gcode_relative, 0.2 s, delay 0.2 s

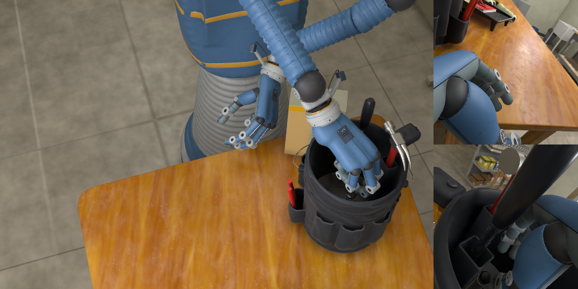R 875 52 269, 12 5 -99, 90 41 13, 43, tips 26 40 198, 42 109 200, 11 109 199, -18 65 106. L 493 -195 78, -1 -81 -58, -99 -6 9, 60, tips 26 -32 198, 42 -118 200, 11 -118 199, -18 -65 106. Camera 1625 -503 1782, -53 12 -84, 28 96 -4

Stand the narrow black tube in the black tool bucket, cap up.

T1 G91 G1 X-12.0 Y-6.8 Z31.3 A3.6 B-7.3 C-0.6 S42.7
T2 G91 G1 X0.2 Y-0.4 Z-0.2 A0.0 B0.0 C0.0 S60.0
